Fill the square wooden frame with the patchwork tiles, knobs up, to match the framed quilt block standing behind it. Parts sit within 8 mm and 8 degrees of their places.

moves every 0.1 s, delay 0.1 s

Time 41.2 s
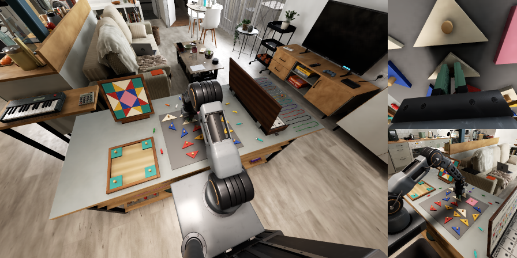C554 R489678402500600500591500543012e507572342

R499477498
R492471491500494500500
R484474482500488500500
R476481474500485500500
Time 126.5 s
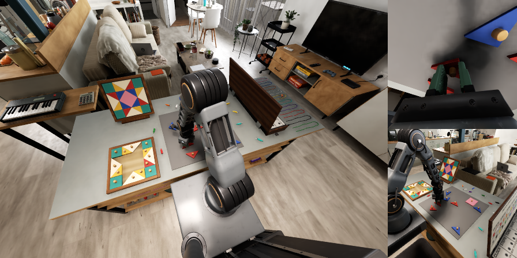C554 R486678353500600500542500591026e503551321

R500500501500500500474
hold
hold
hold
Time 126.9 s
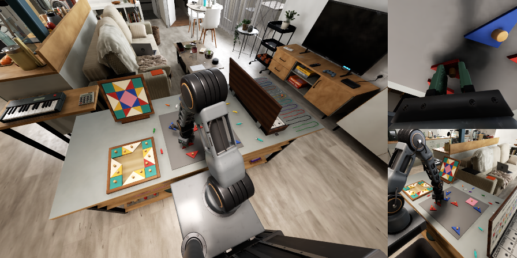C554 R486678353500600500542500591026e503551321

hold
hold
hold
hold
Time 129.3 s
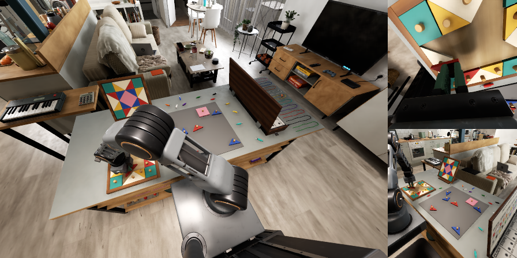C554 R411666308500600500486500599012e472557292

R484518491
R495519498500499500500
R500512501
hold
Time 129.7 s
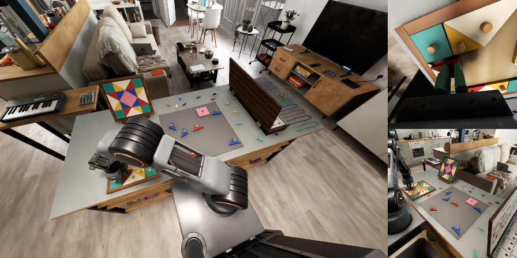C554 R405674305500600500480500598012e464565291

R501500500
hold
R500500500
hold
R500502500
R501507500
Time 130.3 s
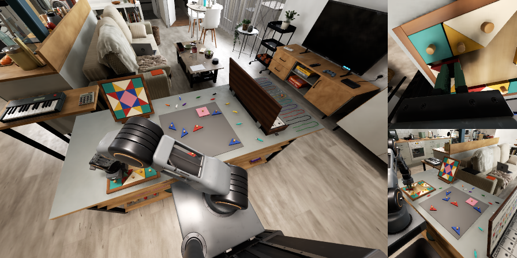C554 R405674305500600500480500598012e464565291

R501509499
R500506498
R500503495
R500502493
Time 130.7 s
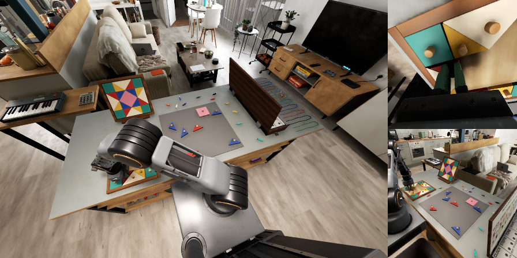C554 R405677304500600500480500598012e463567291

R501502494
hold
R500500499
hold
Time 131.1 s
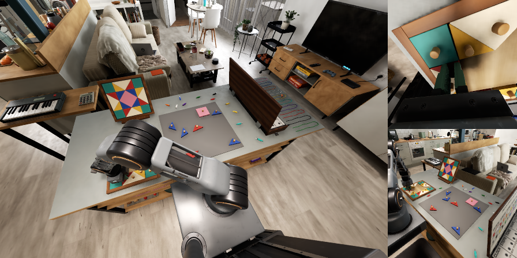C554 R405677302500600500480500598012e463567290

hold
R500500499500500500510
hold
hold
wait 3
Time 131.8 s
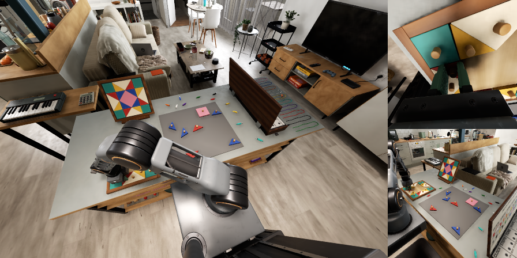C554 R405677302500600500480500598022e463567290

hold
hold
R501488501
R503477501500501500500
R513472505500505500500
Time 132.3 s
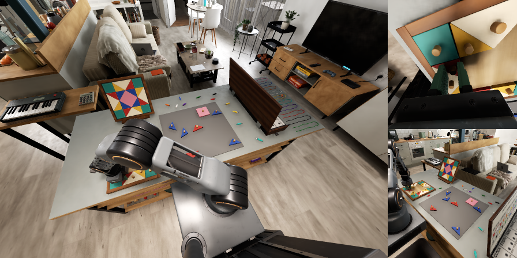C554 R405674302500600500480500598022e464566290

R526474510500510498504
R538481515500513497500
R547489517500514497500
R550494518500515497500
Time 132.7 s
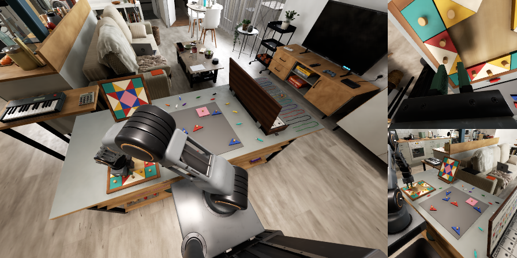C554 R418664307503600500496500600026e473555291

R550494519500515497500
R550495519500515497500
R550497519499515497500
R550499519499515497500
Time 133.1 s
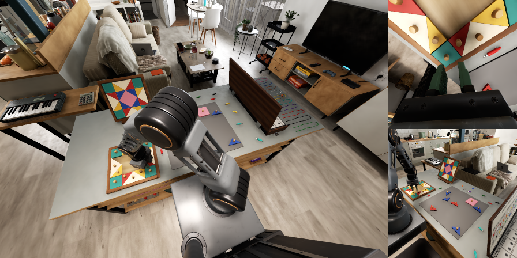C554 R440662315506600499519500598026e484547294

R550500519500515497500
R551501519499515497500
R550503519499514497500
R550505519499515497500
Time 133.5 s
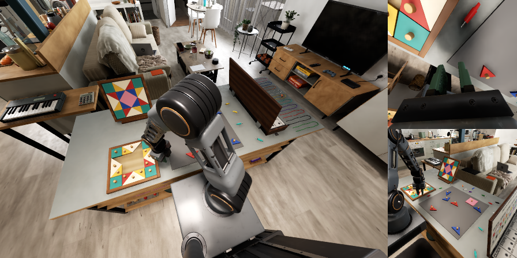C554 R465662324510599495543501590026e497542299

R550506519499515497500
R551507519499515497500
R549509519499514497500
R541517516499513497500
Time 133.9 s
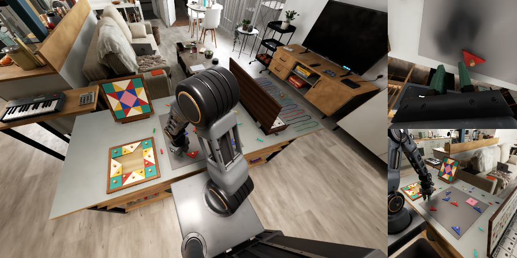C554 R487665332511599490562501578026e505541305

R532524512499512498500
R518518507499507499500
R506506503500502499500
hold
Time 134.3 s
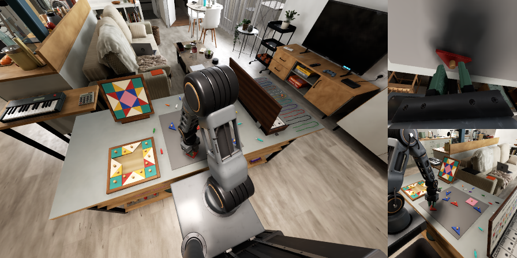C554 R495672335512599487571501571026e506545312

hold
R501510499
R502519498
R501515499
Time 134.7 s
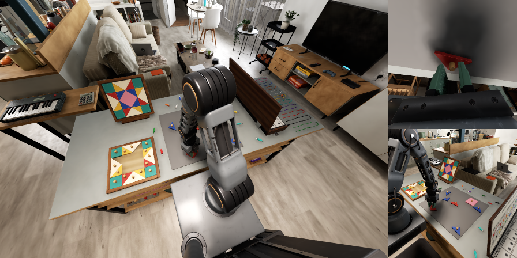C554 R496675335512598488571500571026e505546314

hold
hold
R500500499500500500474
hold
hold
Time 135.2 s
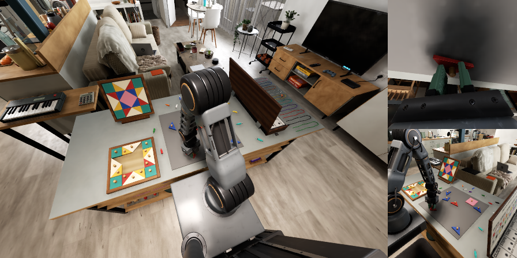C554 R496677335512599488571500571026e503548317

hold
hold
hold
hold
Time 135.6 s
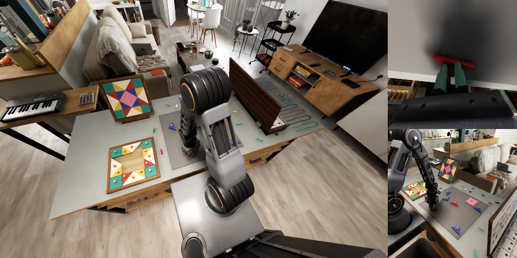C554 R496677335512599488571500571012e503548317

hold
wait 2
R500488500
R498476501500499500500
R487472502500495500500
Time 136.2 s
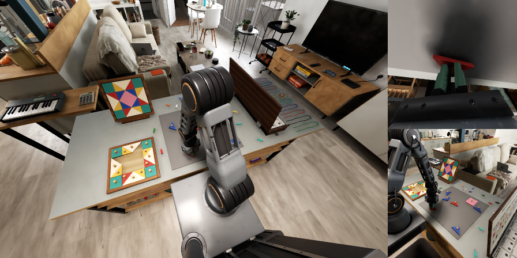C554 R496674335512599488571500571012e504547315

R473475503500491500500
R459482504500488500500
R451488505500486500500
R448492506499485500500
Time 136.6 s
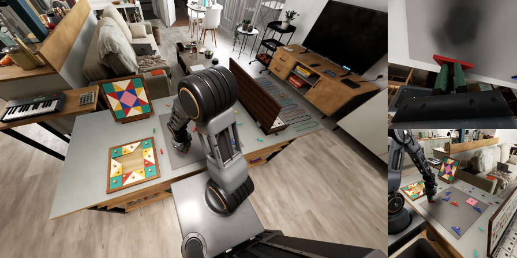C554 R482664336514599490559499580012e503542307

R447494505499486501500
R448496505500486501500
R448498506500485500500
R447500507500486500500
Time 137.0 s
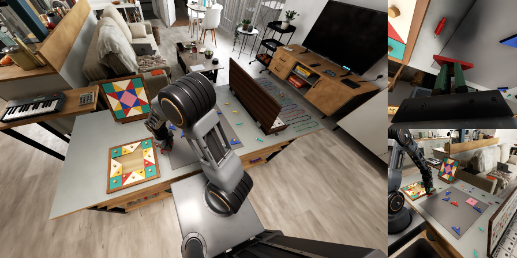C554 R459661339516598493540500592012e493546306

R448502506500486501500
R448504506500485501500
R448506506500486501500
R447508506500486501500
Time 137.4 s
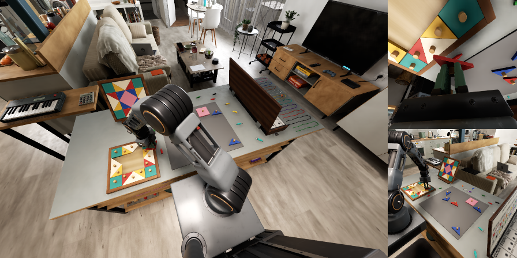C554 R436663341517598496519500598012e481555308

R449509506500486500500
R458512505501487500500
R468515504501489501500
R482518503500493501500
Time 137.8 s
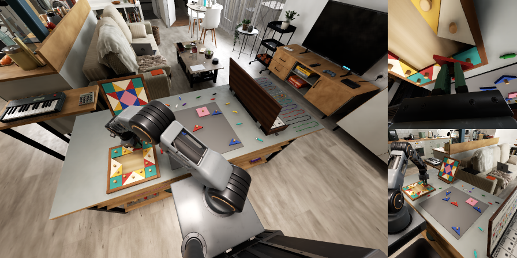C554 R415667344518598500499500600012e469569309

R495519501
R500512501
R501504500
hold
